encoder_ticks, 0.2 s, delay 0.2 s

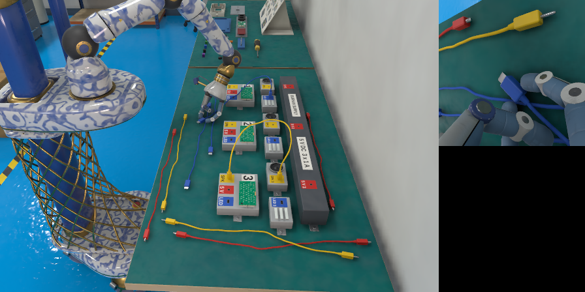R joints -32 65 -14 83 -3 69 -23, 436 86 18, -43 -46 -77, 52 57 -63, 31, tips 0 29 103, 19 8 146, -20 8 145. Torso joints 590. Base. Camera 583 -1095 780, -6 79 -61, 100 6 -2
1685,2791,1890,2989,2011,2834,1783,31,0,29,103,19,8,146,-20,8,145,590,0,0,2048

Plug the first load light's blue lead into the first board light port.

1685,2793,1890,2993,2011,2827,1783,7,0,29,103,2,3,142,4,-1,138,590,0,0,2048
